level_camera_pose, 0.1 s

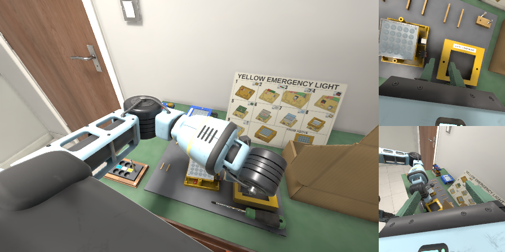R 311 66 115, -56 35 75, 63 -41 66, 110. L 160 440 252, 9 89 44, 98 1 -22, 35. Base. Camera 1415, 0 66 75, 100 0 0
R578516279444535575563459566110 L540610313509589544598501478035 B500500500

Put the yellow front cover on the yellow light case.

R578517279 L542610312509589544598501478035
